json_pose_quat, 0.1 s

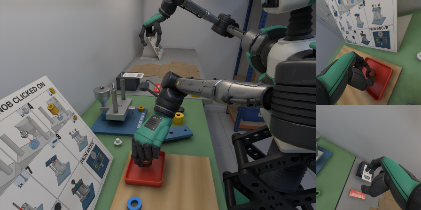R 590 -213 271, 0 0 -100, 100 -5 0, 42, tips 15 18 124, 24 75 125, 6 76 125, -10 40 66, -22 39 59. L 472 297 46, 0 0 -100, -45 -89 0, 17, tips 15 -25 124, 15 -68 125, 6 -45 63, -10 -43 56, -22 -42 51. Base. Camera 358 685 422, 19 -87 -46, -98 -22 2
{"right": {"position": [0.590, -0.213, 0.271], "rotation": [0.002, 0.725, 0.689, 0.000], "gripper": 0.042, "thumb": [0.015, 0.018, 0.124], "index": [0.024, 0.075, 0.125], "middle": [0.006, 0.076, 0.125], "ring": [-0.010, 0.040, 0.066], "little": [-0.022, 0.039, 0.059]}, "left": {"position": [0.472, 0.297, 0.046], "rotation": [0.001, -0.972, 0.233, -0.001], "gripper": 0.017, "thumb": [0.015, -0.025, 0.124], "index": [0.015, -0.068, 0.125], "middle": [0.006, -0.045, 0.063], "ring": [-0.010, -0.043, 0.056], "little": [-0.022, -0.042, 0.051]}, "base": [0.000, 0.000, 0.000]}

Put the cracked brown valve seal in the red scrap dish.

{"right": {"rotation": [0.002, 0.725, 0.688, -0.001], "index": [0.024, 0.076, 0.125], "ring": [-0.010, 0.041, 0.066], "little": [-0.021, 0.039, 0.059]}, "left": {"position": [0.472, 0.297, 0.033], "gripper": 0.001, "thumb": [0.015, -0.041, 0.120], "index": [0.017, -0.053, 0.120], "ring": [-0.010, -0.044, 0.055], "little": [-0.021, -0.041, 0.051]}}
